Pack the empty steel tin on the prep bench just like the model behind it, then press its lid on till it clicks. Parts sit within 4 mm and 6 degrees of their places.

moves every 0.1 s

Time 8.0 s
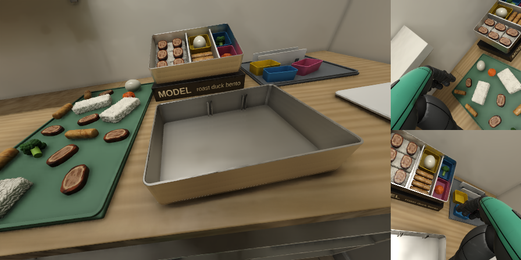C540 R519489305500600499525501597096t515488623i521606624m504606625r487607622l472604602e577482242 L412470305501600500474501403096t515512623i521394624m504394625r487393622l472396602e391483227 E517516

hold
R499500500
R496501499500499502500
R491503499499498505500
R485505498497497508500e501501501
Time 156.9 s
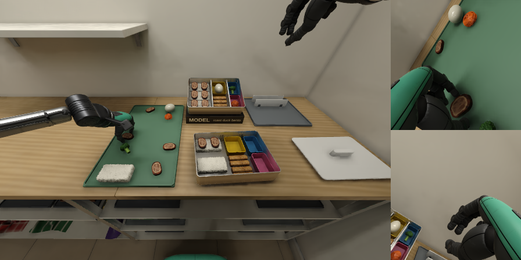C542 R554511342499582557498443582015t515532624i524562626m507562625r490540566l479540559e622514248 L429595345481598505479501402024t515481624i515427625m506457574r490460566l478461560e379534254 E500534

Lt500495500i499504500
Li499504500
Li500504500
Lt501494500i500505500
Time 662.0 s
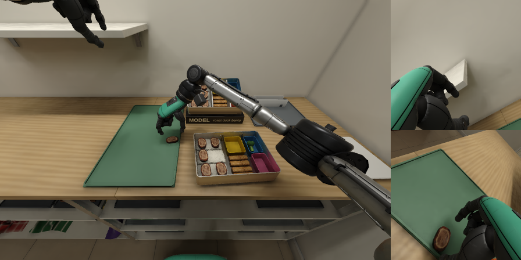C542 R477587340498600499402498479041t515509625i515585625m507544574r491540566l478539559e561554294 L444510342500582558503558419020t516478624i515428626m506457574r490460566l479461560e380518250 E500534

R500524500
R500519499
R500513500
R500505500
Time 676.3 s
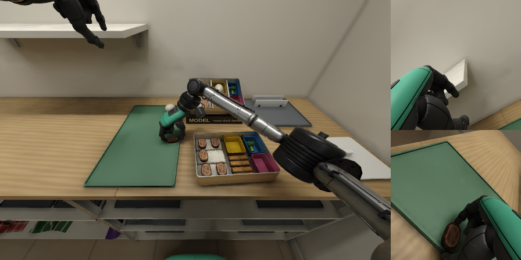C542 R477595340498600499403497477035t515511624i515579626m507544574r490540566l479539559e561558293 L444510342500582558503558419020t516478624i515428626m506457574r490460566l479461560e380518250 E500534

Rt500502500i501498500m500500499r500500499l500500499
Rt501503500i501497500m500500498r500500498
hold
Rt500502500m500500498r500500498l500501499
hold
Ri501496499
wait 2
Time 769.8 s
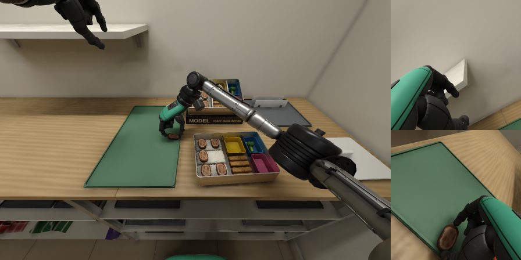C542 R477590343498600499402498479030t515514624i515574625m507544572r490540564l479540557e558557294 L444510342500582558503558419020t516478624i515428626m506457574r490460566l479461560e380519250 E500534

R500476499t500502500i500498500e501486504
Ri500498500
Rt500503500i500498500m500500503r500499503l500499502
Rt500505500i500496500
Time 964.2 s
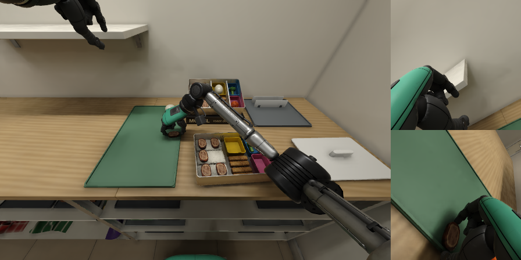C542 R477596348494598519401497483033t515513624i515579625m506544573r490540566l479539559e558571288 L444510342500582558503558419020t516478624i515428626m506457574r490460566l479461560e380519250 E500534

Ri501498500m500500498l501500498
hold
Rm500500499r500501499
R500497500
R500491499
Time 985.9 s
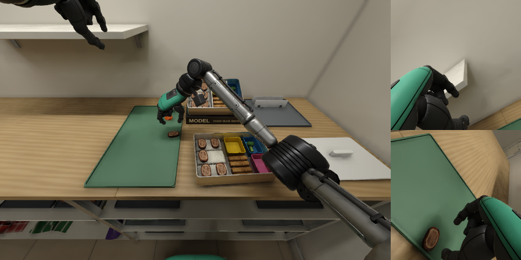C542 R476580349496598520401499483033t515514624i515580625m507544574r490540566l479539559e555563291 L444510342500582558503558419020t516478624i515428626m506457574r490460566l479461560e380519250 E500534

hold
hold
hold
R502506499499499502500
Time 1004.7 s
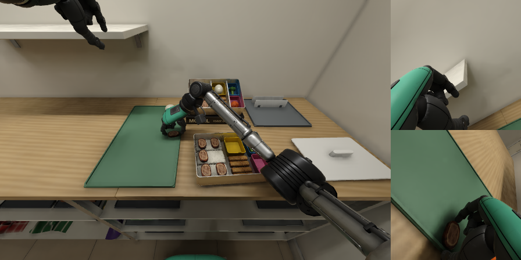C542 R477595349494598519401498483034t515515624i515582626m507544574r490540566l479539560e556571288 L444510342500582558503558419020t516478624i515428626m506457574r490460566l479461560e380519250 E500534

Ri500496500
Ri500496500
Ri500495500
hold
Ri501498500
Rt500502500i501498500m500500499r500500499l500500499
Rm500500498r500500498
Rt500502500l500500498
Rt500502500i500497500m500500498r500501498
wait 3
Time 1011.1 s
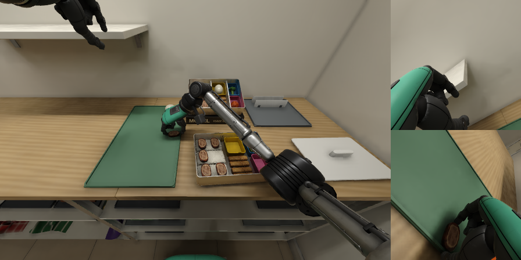C542 R477595349494598519401498484033t515513625i515578626m507544574r490540566l479539559e555572287 L444510342500582558503558419020t516478624i515428626m506457574r490460566l479461560e380519250 E500534

Rm500500498r500501498
Ri500498499l500500498
Ri500497499m500499498r500500498
hold
Rt500502500r500500499
hold
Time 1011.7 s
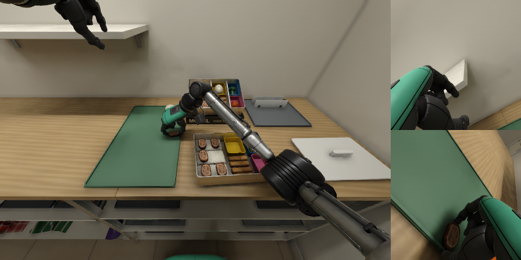C542 R477595349495598519401498484032t515514625i515578625m507543572r490540564l479539558e555572287 L444510342500582558503558419020t516478624i515428626m506457574r490460566l479461560e380519250 E500534

R501497500
R500492500
R500492500
Rt500502499
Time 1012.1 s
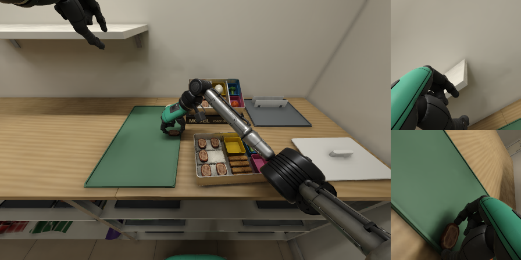C542 R477593349495598519401498484029t515516625i515577625m507543572r490540563l479539558e555571288 L444510342500582558503558419020t516478624i515428626m506457574r490460566l479461560e380519250 E500534

Ri500498500
hold
hold
Ri501497500
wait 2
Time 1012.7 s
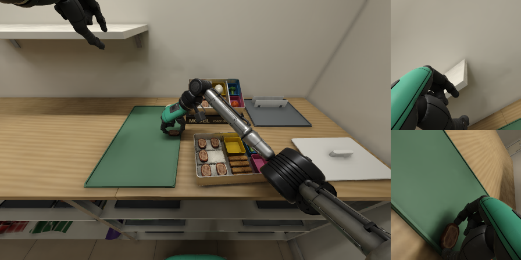C542 R477593349495598519401498484027t515518624i515576625m507543572r490540563l479539558e555571288 L444510342500582558503558419020t516478624i515428626m506457574r490460566l479461560e380519250 E500534

R500495500i500498500
R500489500
R500481500t500501501i500498500
R500476499500500499500i500498500
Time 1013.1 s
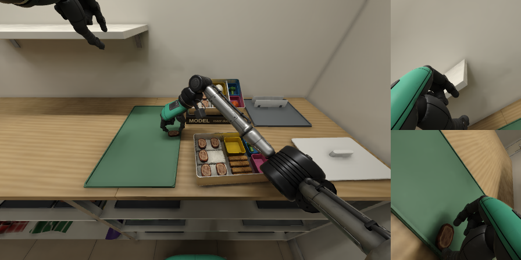C542 R477589349495598519401498484026t515518624i515574625m507543572r490540563l479539558e555569289 L444510342500582558503558419020t516478624i515428626m506457574r490460566l479461560e380519250 E500534

R500473499t500502500
R500475500t500499500i500503500m499500503r500500502l500500502
R499483501500504500500t500493500i500509500
R498492502500508500500t500489500i500512500
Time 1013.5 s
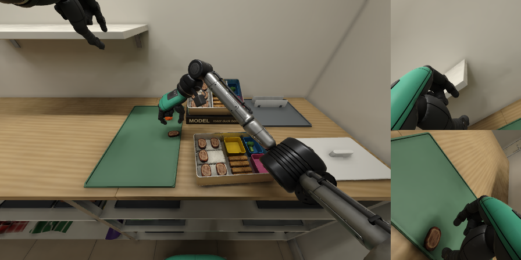C542 R477580349496598519401499485028t515517624i515577625m506543574r490540565l479539559e554565291 L444510342500582558503558419020t516478624i515428626m506457574r490460566l479461560e380519250 E500534

R497499502500510500500r500500501
R497501502501509500500t500495500
R498500501501506500500
hold
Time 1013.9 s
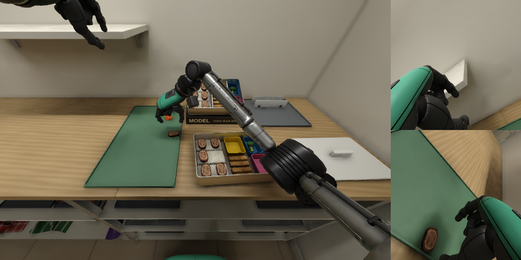C542 R476580350498598520400499497041t515508624i515585625m506543575r490540566l479539559e554566290 L444510342500582558503558419020t516478624i515428626m506457574r490460566l479461560e380519250 E500534

hold
R500500500
hold
R501501500500498500500
R502502499500496500500
R503503499500494500500
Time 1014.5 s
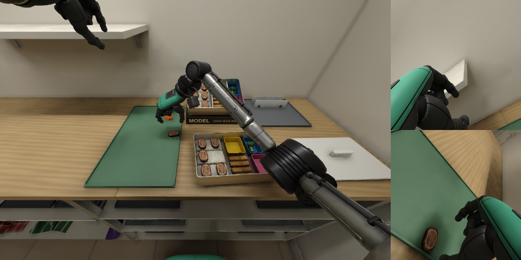C542 R476580350498598520400499495041t515508624i515585625m506543575r490540566l479539559e554566290 L444510342500582558503558419020t516478624i515428626m506457574r490460566l479461560e380519250 E500534

R503505498500492501500
R503506499499491501500
R502507499499492501500
R501512500500495500500
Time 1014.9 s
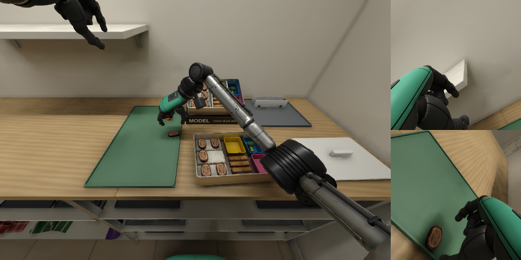C542 R477583349494598519401498484041t515508624i515585625m506543575r490540566l479539559e554566290 L444510342500582558503558419020t516478624i515428626m506457574r490460566l479461560e380519250 E500534

R500520499
R500525500
R500525500
R501520500
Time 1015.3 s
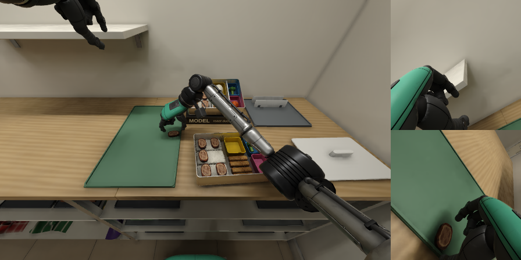C542 R477592350494598519402498482041t515508624i515585625m506543575r490540566l479539559e555570288 L444510342500582558503558419020t516478624i515428626m506457574r490460566l479461560e380519250 E500534

R501515499
R500508499
hold
hold
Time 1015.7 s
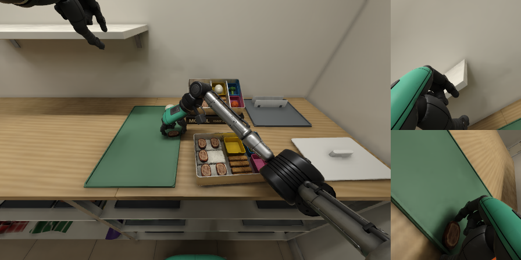C542 R477596349494598519402498482041t515508624i515585625m506543575r490540566l479539559e555572287 L444510342500582558503558419020t516478624i515428626m506457574r490460566l479461560e380519250 E500534

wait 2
R500500500t500503500i500496500
Rt500505500i500494500
Rt500505500
Rt500504500i500495500
Rt500503500i500495500
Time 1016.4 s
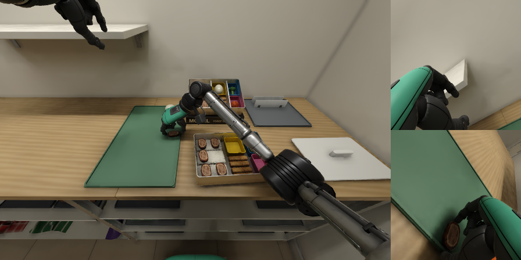C542 R477596349494598519402498482034t515513625i515581625m506543575r490540566l479539559e555572287 L444510342500582558503558419020t516478624i515428626m506457574r490460566l479461560e380519250 E500534

Rt500503500i500495500
Rt500498500i500495500
Ri500495500
Rt500501500i501499500
Rt500503500i501498500m500500499r500500499l500500499
Rm501500498r500500498
Rl500500498
Rm500500498
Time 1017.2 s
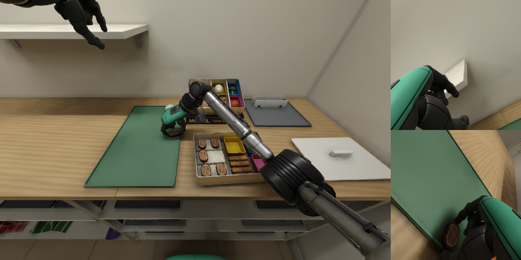C542 R477596349494598519402498482033t515514625i515580625m506543572r490540564l478539558e555571288 L444510342500582558503558419020t516478624i515428626m506457574r490460566l479461560e380519250 E500534

hold
Ri500497500
Rr500500499
hold
R500499500
R500494500
R500488500t500502500
R500479500t500502500m500500499
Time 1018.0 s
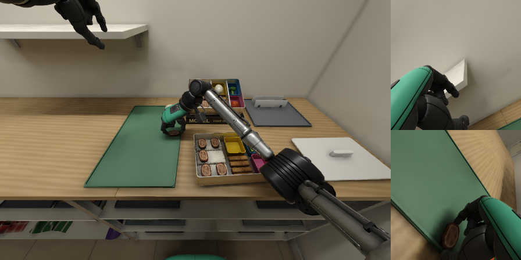C542 R477593349494598519402498482031t515515625i515578625m506543572r490540563l478539557e555571288 L444510342500582558503558419020t516478624i515428626m506457574r490460566l479461560e380519250 E500534

R500473500500500499500t500502500i501497500
R500475500t500502500i500498500
R500487500t499500500i500499500m500500503r500500503l501500502
Rt500505500i500495500
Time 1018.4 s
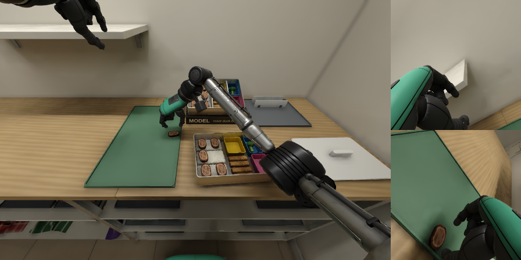C542 R477585349495598519402499482028t515517625i515575625m506543571r490540564l479539558e554567290 L444510342500581558503558419020t516478624i515428626m506457574r490460566l479461560e380519250 E500534

Ri500495500
Rt500505500i500495500l500500501
Rt500505500i500495500
Rt500505500i500495500
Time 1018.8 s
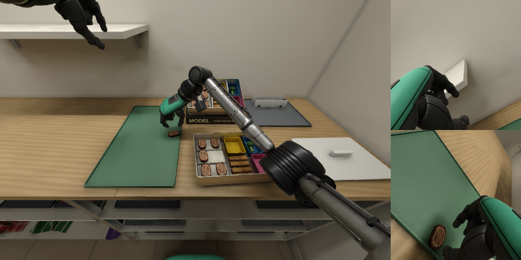C542 R477585349495598519402499482020t515522625i515570625m506543574r490540566l479539560e554567290 L444510342500582558503558419020t516478624i515428626m506457574r490460566l479461560e380519250 E500534

Rt500505500i500495500
R500499500t500505500i500495500
R500495500t500505500i500495500
R500491500t500505500i500495500
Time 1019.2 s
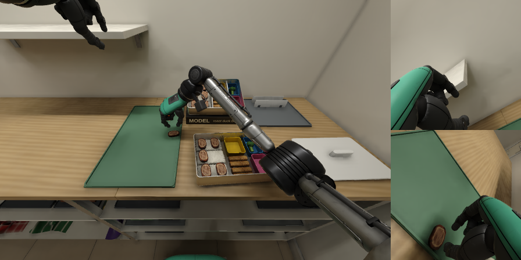C542 R477584350495598519402499482011t515528625i516564626m506543574r490540566l479539560e554566290 L444510342500582558503558419020t516478624i515428626m506457574r490460566l479461560e380519250 E500534

R500488499t499505500i500494500
R500487499t499497500i499504500
R498491500t500490500i500512500
R496496500500501500500t500484500i499518500
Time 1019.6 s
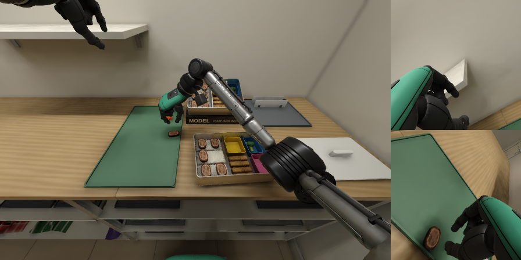C542 R477580349495598519402499482012t515528625i515565626m506543574r490540566l479539560e553564291 L444510342500582558503558419020t516478624i515428626m506457574r490460566l479461560e380519250 E500534

Rt501482500i500519500
Rt500486500i500514500
R500500500
hold
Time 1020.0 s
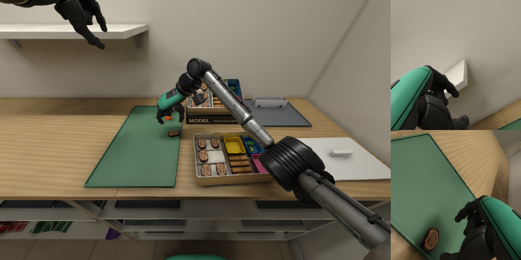C542 R476580349495598519401499483039t515510625i515585626m506543574r490540566l479539560e553564291 L444510342500582558503558419020t516478624i515428626m506457574r490460566l479461560e380519250 E500534

hold
hold
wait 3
R502506500
R504513500500499501500
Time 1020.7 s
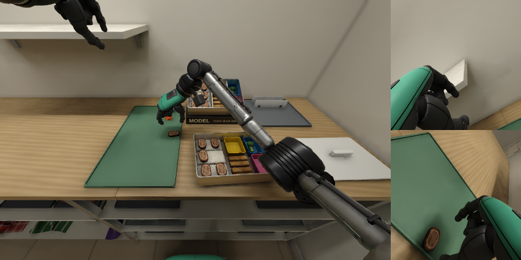C542 R477581350495598519401499483041t515508625i515585626m506543574r490540566l479539560e553564291 L444510342500582558503558419020t516478624i515428626m506457574r490460566l479461560e380519250 E500534

R504520499
R502523499
R500524500
R500523500
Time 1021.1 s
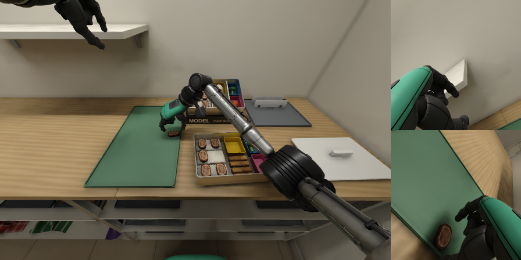C542 R477591349494598519402498482041t515508625i515585626m506543574r490540566l479539560e554569289 L444510342500582558503558419020t516478624i515428626m506457574r490460566l479461560e380519250 E500534

R500519500
R501514500
hold
R500502500
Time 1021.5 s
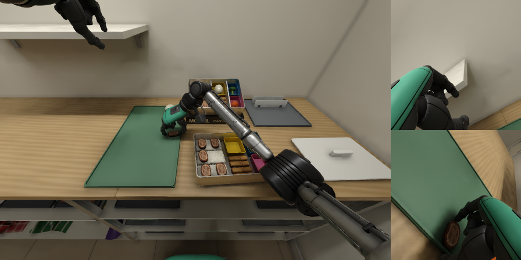C542 R477596350494598519402498482041t515508625i515585626m506543574r490540566l479539560e555572287 L444510342500582558503558419020t516478624i515428626m506457574r490460566l479461560e380519250 E500534

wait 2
Ri500500499
R500500500t500501500i500499500
Rt500503500i500496500
Ri500494500
Ri500495500
Rt500503500i500495500
Ri500495500
Ri500495500
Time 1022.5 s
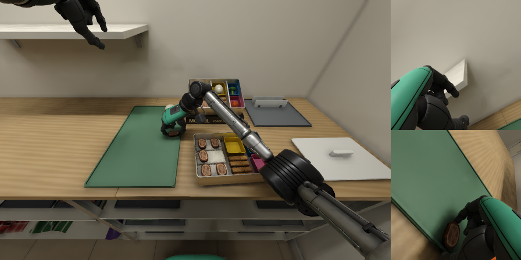C542 R477595349494598519402498482034t515512625i515580625m506543574r490540566l479539560e555572287 L444510342500582558503558419020t516478624i515428626m506457574r490460566l479461560e380519250 E500534

Rt500503500i500495500
Rt500504500i500499500
hold
Rt500501500i500497500r500500499l500500499
Rm500500498
Rr500500498l500500498
hold
Rm500500499
Rt501502499i501496499
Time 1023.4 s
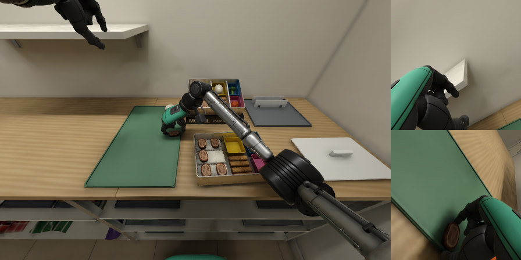C542 R477595349494598519402498482032t515514625i515579626m506543572r491540564l479539558e555572287 L444510342500582558503558419020t516478624i515428626m506457574r490460566l479461560e380519250 E500534

Rr499500499
R500499500
R501494500t500501500i500497500
R501487500
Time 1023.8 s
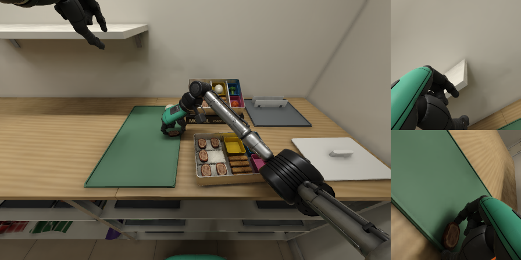C542 R477595349494598519402498482031t515515624i515578625m506543572r490540563l478539558e555571288 L444510342500582558503558419020t516478624i515428626m506457574r490460566l479461560e380519250 E500534

R501479500t500501500
R500474499500500499500t500501500i500497500m500500499
R499481500t500502500
R499492500i500498500
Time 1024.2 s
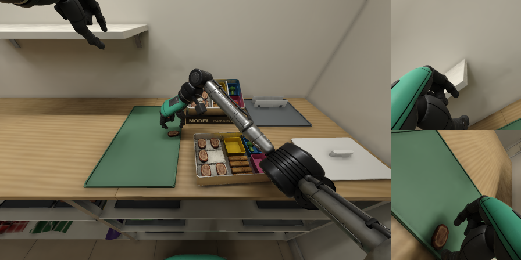C542 R477586349495598519402499482028t515516624i515575625m506543571r490540563l478539558e554567290 L444510342500582558503558419020t516478624i515428626m506457574r490460566l479461560e380519250 E500534

R500499500t500503500i500498500m500500503r500500503l500500502
Rt500504500i500496500
Rt500504500i500496500
Rt500504500i500496500
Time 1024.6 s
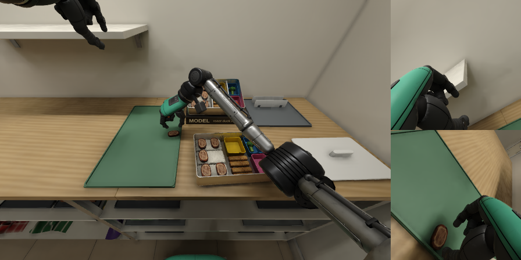C542 R477586349495598519402499482023t516520624i515572625m506543574r490540566l478539560e554567290 L444510342500582558503558419020t516478624i515428626m506457574r490460566l479461560e380519250 E500534

Rt500504500i500496500l501500500
Rt500504500i500496500
Rt500504500i500496500
R500497500t500504500i500496500
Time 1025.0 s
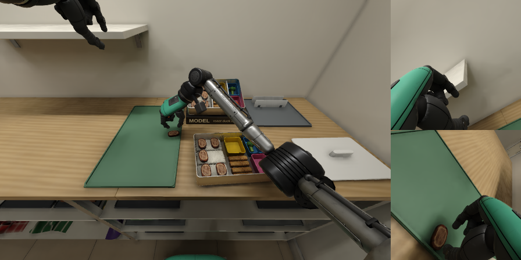C542 R477586349495598519402499482016t516524624i515568625m506543574r490540566l479539560e554567290 L444510342500582558503558419020t516478624i515428626m506457574r490460566l479461560e380519250 E500534

R500492500t499504500i500496500
R500486500t499504500i500496500
R500483499t500501500i500498500
R498486499t500493500i500509500
